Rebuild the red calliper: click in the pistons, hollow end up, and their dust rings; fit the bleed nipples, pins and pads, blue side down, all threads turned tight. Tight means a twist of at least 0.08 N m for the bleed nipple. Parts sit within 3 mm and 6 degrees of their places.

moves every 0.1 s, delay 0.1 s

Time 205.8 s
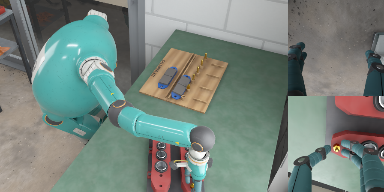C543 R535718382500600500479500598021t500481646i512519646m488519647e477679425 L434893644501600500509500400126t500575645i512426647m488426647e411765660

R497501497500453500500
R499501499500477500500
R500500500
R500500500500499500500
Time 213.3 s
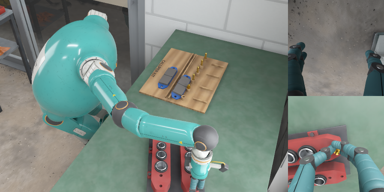C543 R537717383500600500483500401000t500491645i512499643m488515647e480680426 L434893644501600500509500400126t500575645i512426647m488426647e411765660

R500497500t500494500i500511502m500506500
R501499500t500492500i500515503m500505500
Rt500493501i500514503m500501500
Ri500509502
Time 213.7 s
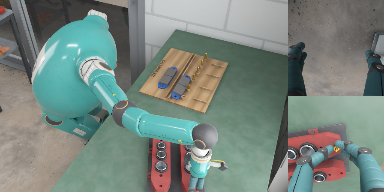C543 R537715382500600500483500401012t500485645i512508644m488520647e481680426 L434893644501600500509500400126t500575645i512426647m488426647e411765660

Rt500498500i500505501
R500501500500498500500i500503501
R500505501500487500500t500499500
R500508500500478500500
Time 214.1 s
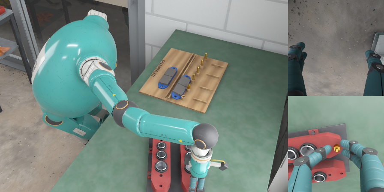C543 R537715382500600500484500401020t500481645i512517646m488519647e481680426 L434893644501600500509500400126t500575645i512426647m488426647e411765660

R500506500500484500500i500501500
R500502500500494500500
hold
hold
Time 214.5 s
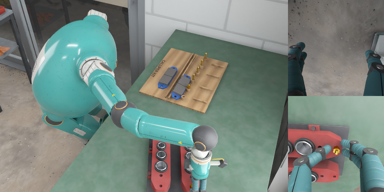C543 R537718383500600500506500400021t500481645i512518647m488519647e480680425 L434893644501600500509500400126t500575645i512426647m488426647e411765660

R499500500500486500500t500504500i500496500m500495500
R499500501501473500500t500505500i500495500m500494500
R499500501501480499500t500505500i500495500m500494500
Rt500505500i500495500m500494500
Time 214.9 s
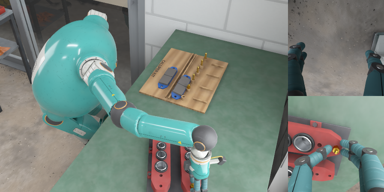C543 R536717383500600500525500403015t500484645i512516647m488516647e479680425 L434893644501600500509500400126t500575645i512426647m488426647e411765660

R500499500500500500500t500505500i500495500m500494500
R500500500t500500499i500495500m500499500
R500500500500502500500t500499500i500495500m500499499
Ri500495500
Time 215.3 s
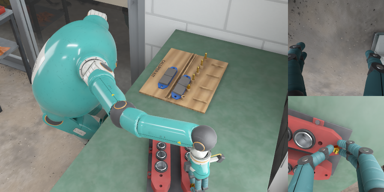C543 R536717383500600501530501405007t500487646i512510647m488513648e479680425 L434893644501600500509500400126t500575645i512426647m488426647e411765660

R500500500500502500500t500504499i500498499m500494498
Rt500510496i500495497m500490497
hold
hold
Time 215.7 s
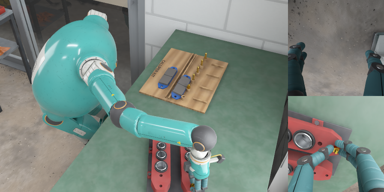C543 R536717383500600501528500404005t500487646i512506646m488512647e479680425 L434893644501600500509500400126t500575645i512426647m488426647e411765660

R500500499500505500500t500509497i500498499m500490496
R500500499500510500500m500489496
R500500499500512500500
R500500499500512500500t500509496i500499500
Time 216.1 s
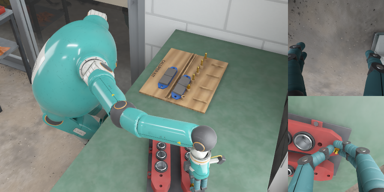C543 R537717383500600501521501402002t500488645i512502644m488512647e479680425 L434893644501600500509500400126t500575645i512426647m488426647e411765660

R500500499500512500500
R500500499500512500500t500511495i500498499m500487495
R500500499500512500500t500513494i500496498m500485494
R500500499499512500500t500515493i500495498m500484493
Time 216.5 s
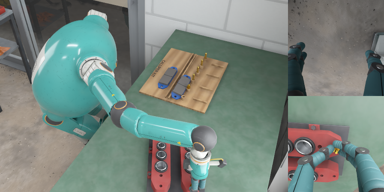C543 R536717383500600501504501400001t500488645i512501644m488512648e479680425 L434893644501600500509500400126t500575645i512426647m488426647e411765660

R500500499499509500500t500517492i500495498m500482492
R500500500500500500500t500519490i500495497m500480491
hold
Ri500496498m500479491
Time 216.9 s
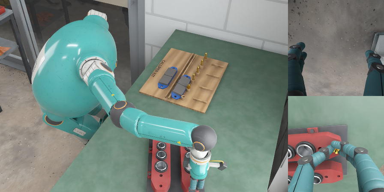C543 R537717383500600500494500400000t500489645i512497642m488512648e479680425 L434893644501600500509500400126t500575645i512426647m488426647e411765660

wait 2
Rt500517492m500480491
R500499499t500509496i500498499m500490496
R500498499t500499500i500501500m500500501
R500497500t500499500i500502500m500502500
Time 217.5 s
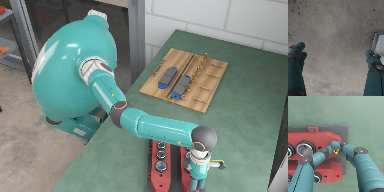C543 R537717382500600500495500400000t500488645i512497642m488512648e479680425 L434893644501600500509500400126t500575645i512426647m488426647e411765660

R500496500t500498499i500503500m500503499
R500493500t500497499i500504500m500504499
R500490501t500491500i500515502m500508499
R501485501t500489501i500521504m500510500
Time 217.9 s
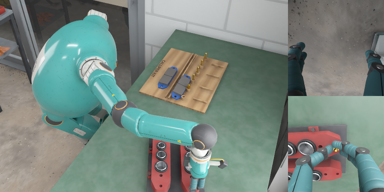C543 R536715382501600500495500400006t500485645i512501642m488516647e480680426 L434893644501600500509500400126t500575645i512426647m488426647e411765660

R500482501i500519504m500507500
R500488503500499500500i500512502
R501495507500496500500i500506501m500501499
R502497520500489500500i500504501
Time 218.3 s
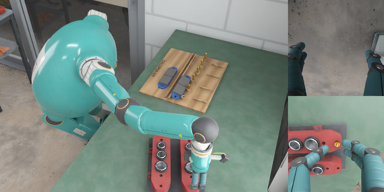C543 R537709383501600500496500400030t500475646i512521646m488524647e483679427 L434893644501600500509500400126t500575645i512426647m488426647e411765660

R503497537500482500500
R503495554500474500500
R504495565500469500500
R504495569501467500500
